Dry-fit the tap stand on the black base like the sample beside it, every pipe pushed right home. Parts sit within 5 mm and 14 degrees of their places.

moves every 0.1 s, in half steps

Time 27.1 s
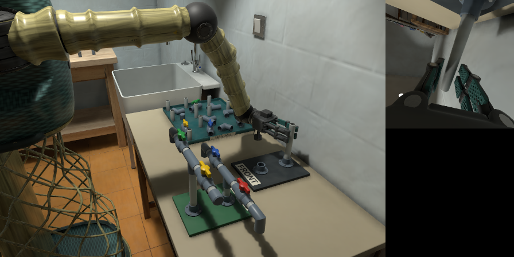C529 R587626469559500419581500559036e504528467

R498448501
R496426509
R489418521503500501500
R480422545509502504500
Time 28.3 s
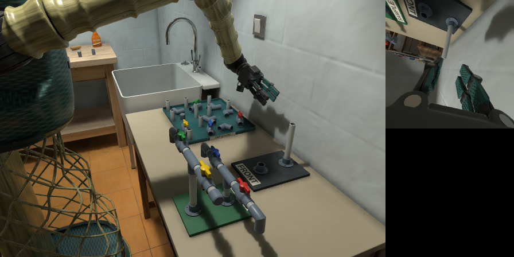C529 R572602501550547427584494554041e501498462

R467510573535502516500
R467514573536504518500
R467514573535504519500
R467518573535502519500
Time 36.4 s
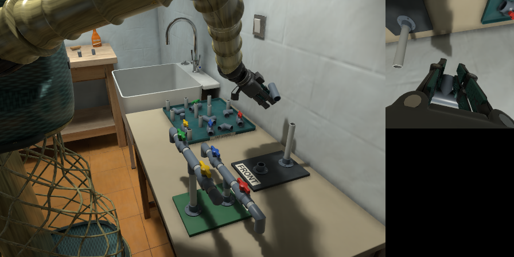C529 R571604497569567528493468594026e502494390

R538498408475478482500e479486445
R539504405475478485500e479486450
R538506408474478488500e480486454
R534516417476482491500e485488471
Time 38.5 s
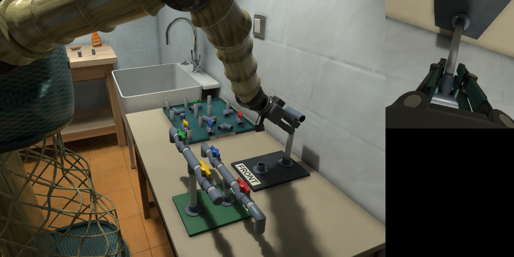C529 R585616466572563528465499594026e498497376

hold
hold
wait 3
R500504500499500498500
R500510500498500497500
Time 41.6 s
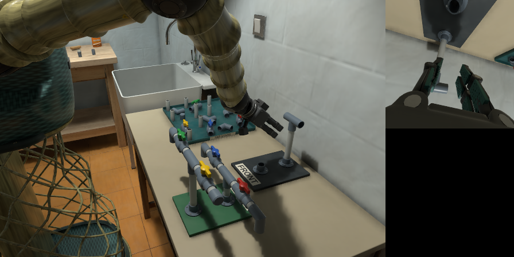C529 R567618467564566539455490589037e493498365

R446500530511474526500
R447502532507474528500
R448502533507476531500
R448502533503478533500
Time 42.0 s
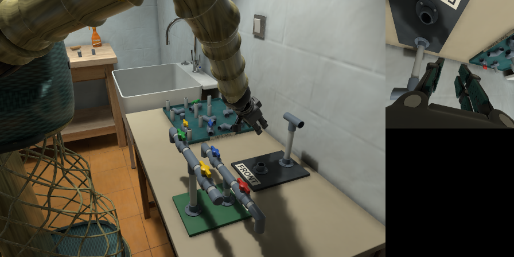C529 R556618474541573554443474578036e492490369

R448504533499478533500
R449502535496478533500
R449502535493480532500
R449504535489482532500
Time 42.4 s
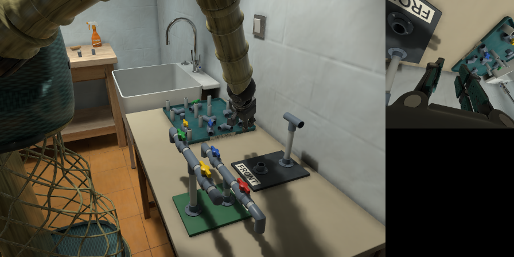C529 R545619480515581557439462570036e494476389

R449504535487482533500
R452506536484482533500
R449506535481484530500
R449506535478486529500e488474659
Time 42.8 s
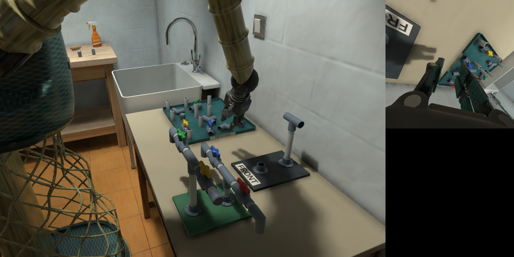C529 R534620487489587548441455567036e494467419

R451506534477486528500
R453508535474486527500
R451508534473488525500
R452508533472490524500
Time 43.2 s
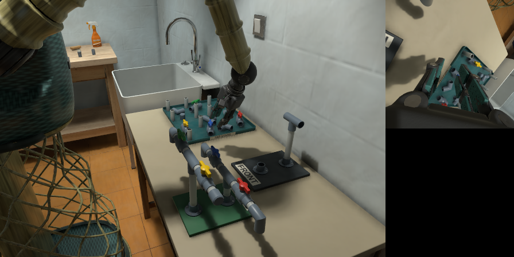C529 R524621494467590530443456569036e490465449

R452508533469490523500
R455508534467490519500
R453510535468490517500
R454508532467490515500
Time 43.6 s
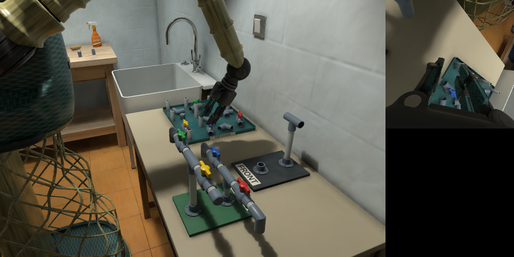C529 R514623501453588507444464575036e483469475

R456508531466492513500e464534596
R454510532465492512500e476536570
R456512531464492510500e488536549
R457514530464492510500e494540541
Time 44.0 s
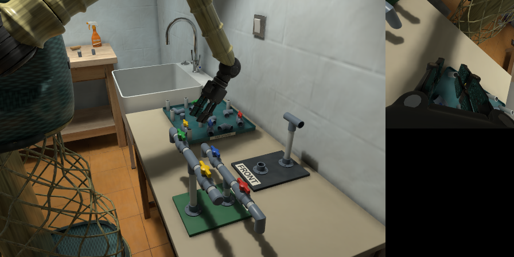C529 R505625507446583485442477578036e477477491

R457516530465494507500e496542537
R461516528467494503500e495542535
R468516524473494502500e498538527
R476518519482496501500e507534512
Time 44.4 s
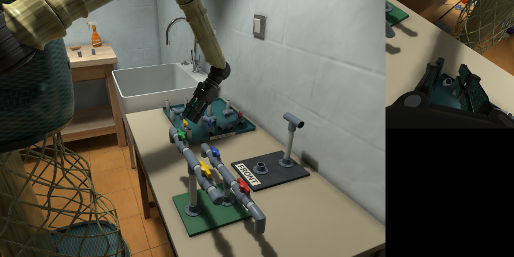C529 R496628514444573460439496579036e476485499

R484520512489498502500e518528494
R490514506e515518491
hold
hold
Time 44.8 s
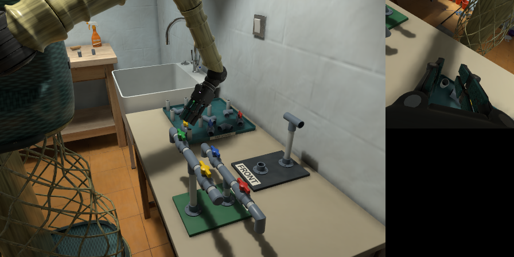C529 R494631516444570456438500578036e478489498

hold
hold
hold
hold
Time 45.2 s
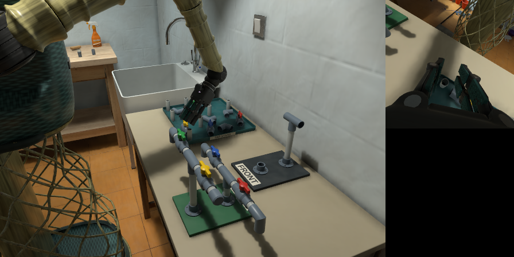C529 R494631516444570456438500578036e478489498

hold
R500522500e518520487
R499546498500502500500e536540474
R501556497e542548468
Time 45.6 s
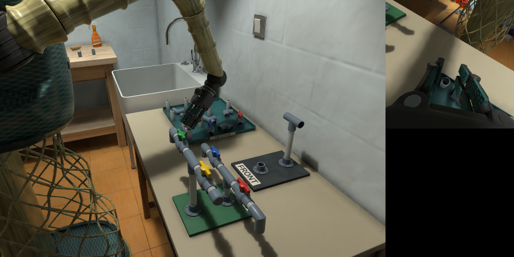C529 R494637515444570456439500579036e482493495

R500550500e536546471
R498542501502500499500e522540487
R497534502e510528497
R500518500
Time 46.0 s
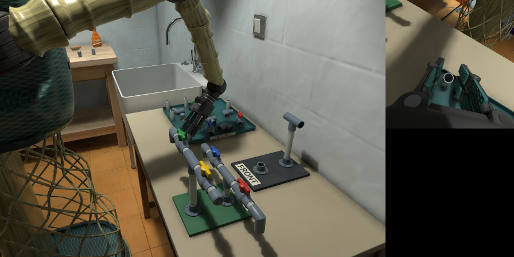C529 R494646516444571457438499579036e487502492

hold
R502500499
R500500500500500500464
hold
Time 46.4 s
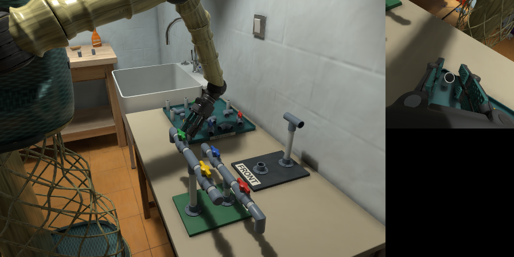C529 R494646516444571457439499579032e487503492

hold
hold
hold
hold
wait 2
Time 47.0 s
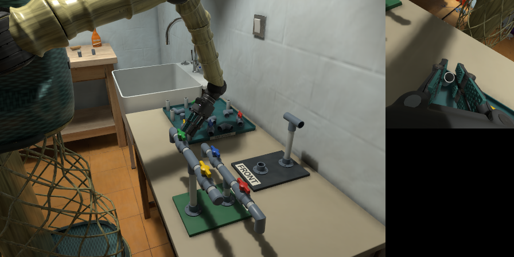C529 R494646516444571457439499579021e487503492

R497476499
R502452496502500499500
R519442477507494496500
R536450455513488495500
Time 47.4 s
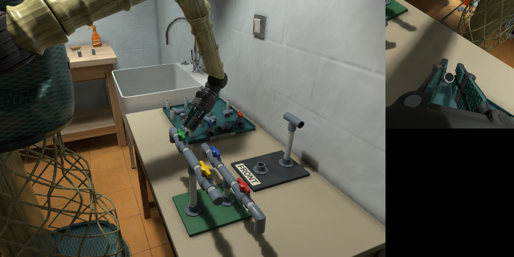C529 R496637512447573458436498577021e486495489

R550462443521484492500
R555472437526482489500
R556476434528478488500
R556478434530478487500
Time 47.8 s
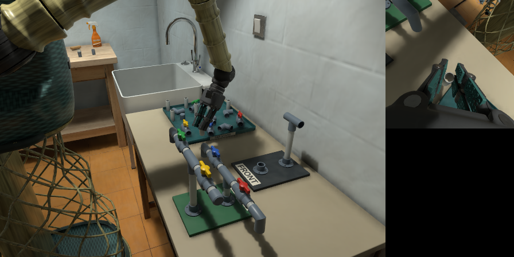C529 R508631499458584466425489566021e489481475

R559480435530478487500
R562482435528478488500
R560484436527478486500
R561484438529478485500
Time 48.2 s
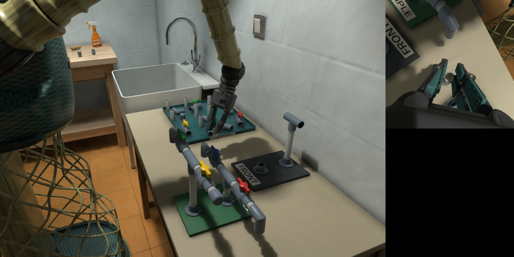C529 R521628485471594480415484550021e492472455

R558484437530478487500e515480381
R561484438528480488500e515488372
R563488437528480488500e512496372
R564486439530478487500
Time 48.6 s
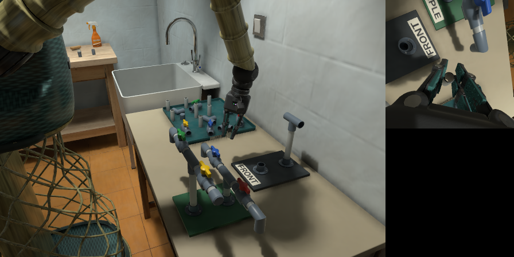C529 R534625471481598497407483532021e496470429

R564486439529478485500
R563486442529480485500
R566486442530480487500
R566488442528478488500
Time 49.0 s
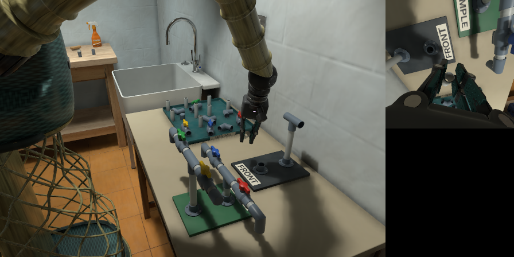C529 R548622458490598516402488513021e496474399

R566488442528478488500
R567488444530480487500
R569486447530480487500
R570488449530478487500
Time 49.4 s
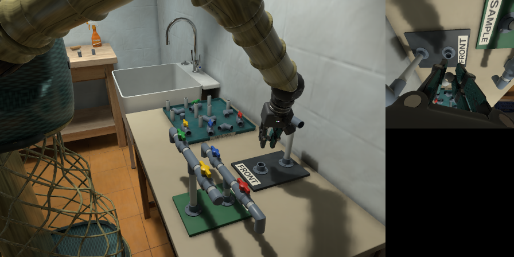C529 R563619447494593535400496495021e493488371

R574490452530478487500
R575490453530480487500
R575488458530480487500
R577488466529480485500
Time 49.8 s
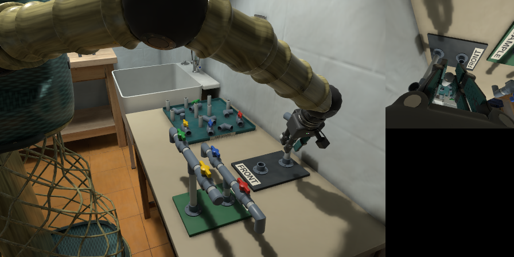C529 R579617436495584554402507480021e491507356

R581490480529480485500
R582490493530480487500
R574492512528482488500
R563494528522484489500
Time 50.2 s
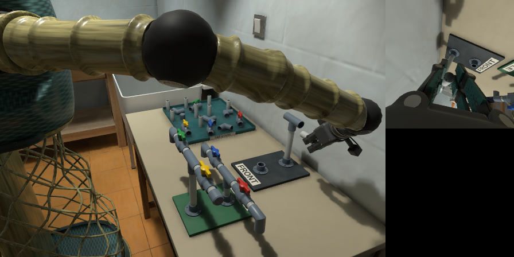C529 R596615435493572569407521469021e495523359

R543498537514490492500
R527498537509494495500
R512496523
hold
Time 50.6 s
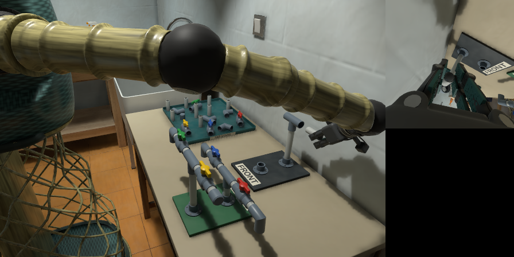C529 R602615440492568572409526466021e500530367

hold
R497500502
hold
hold
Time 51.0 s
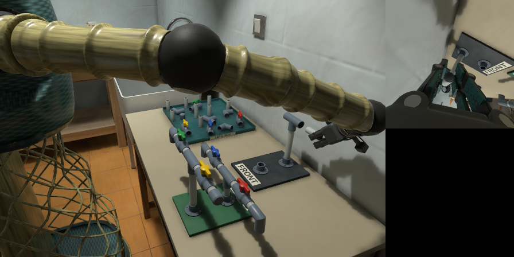C529 R601615440493568573409526466021e499529367

hold
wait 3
R498496501
hold
R498498501
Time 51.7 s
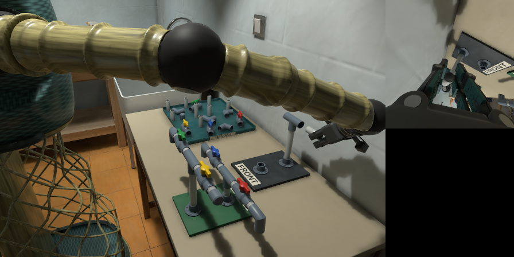C529 R601615440493569572409526466021e499529367

hold
hold
R489494504
R481488507
R480486510
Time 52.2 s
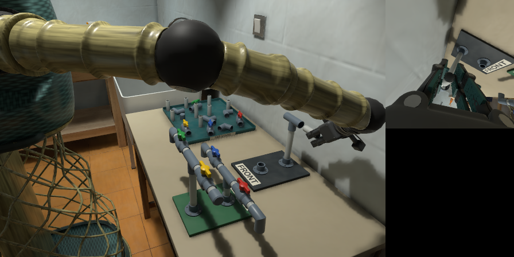C529 R599614441493569572409526466021e499528365

R484488512
R489494513501500502500
R492498514
R495500515
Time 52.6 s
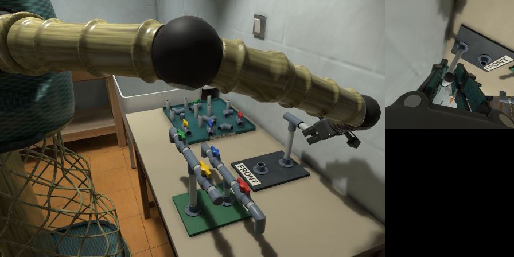C529 R597613443492568573409525467021e498526364

R496498512
R496498509
R498498504
hold
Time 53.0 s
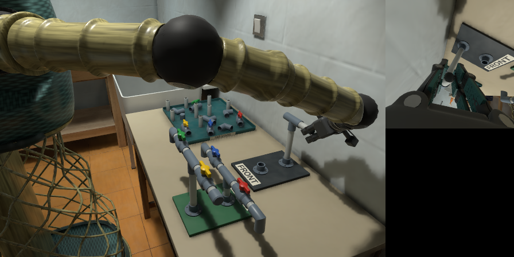C529 R596613445492568573409525467021e498526364

hold
hold
R495498508499500498500
R494496513
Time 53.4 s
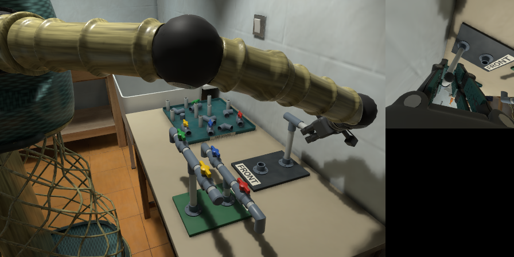C529 R596613446493568573409526467021e498526364

R492494518497500499500
R492496521496500498500
R492496521496500498500
R493496516497500499500
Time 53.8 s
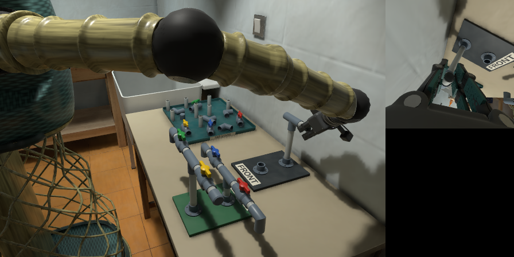C529 R595612450493570571410526466021e498524364

R494496510497500499500
R497496507497500499500
R497496507497500499500
R497496507497500499500
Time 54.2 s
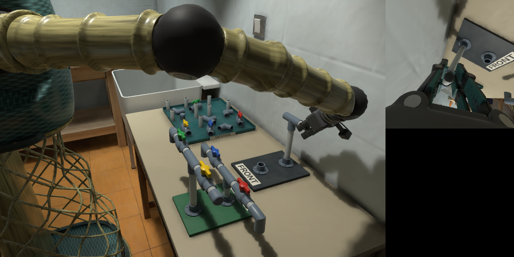C529 R594612450494572570410526466021e498522365

hold
hold
R499498503
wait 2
R498500501503500501500
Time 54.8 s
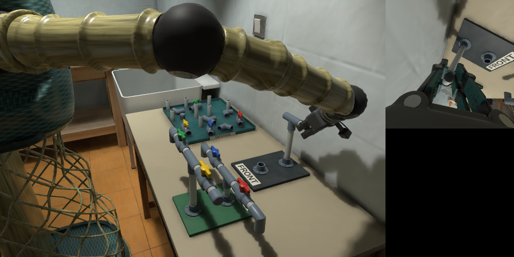C529 R594612451494572569410525466021e498522365

R500502500505500501500
R499504498508500502500
R501504497509500504515
R499504498507500503500
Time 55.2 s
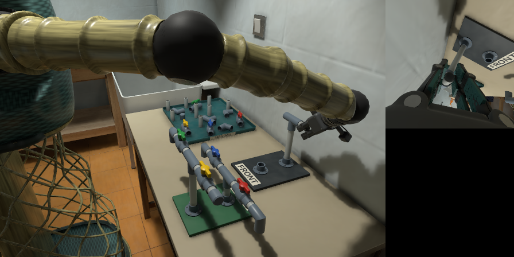C529 R595613450493568573409526467022e498525365

R500500500505500501500
R499498498
hold
hold
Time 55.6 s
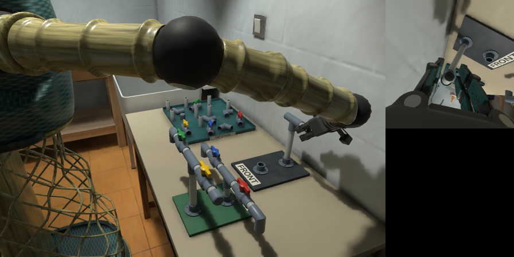C529 R595613450492566575409526467036e498526364

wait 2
R499500503
R499488498
R500466488
R495444491499498498500
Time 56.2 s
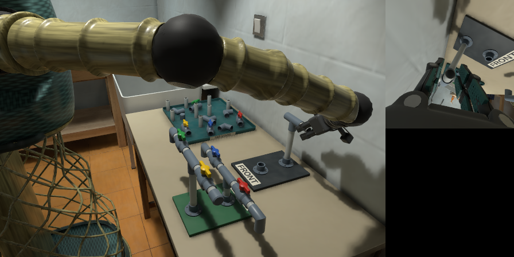C529 R595610449492566575409526468036e497525363

R486428508498492497500e490464487
R469432537496484493500e495464496
R452450568493474488500e502462511
R443472588492470486511e508464525
